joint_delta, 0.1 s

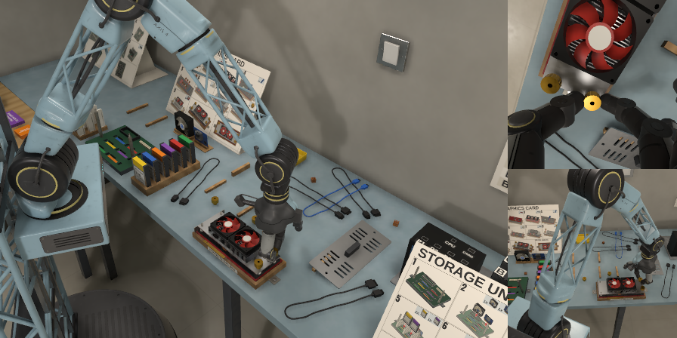R joints 12 27 -14 119 12 35 -86, 571 -233 71, 1 0 -100, 63 77 0, 16, tips 0 -21 176, 30 104 172, 0 18 178, -30 104 172. Torso joints 436. Base. Camera 275 -1038 983, 23 76 -61, 96 -28 0

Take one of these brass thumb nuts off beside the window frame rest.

R537495544501466497323485t500506498i500492503m500489496r500495503 B500500500
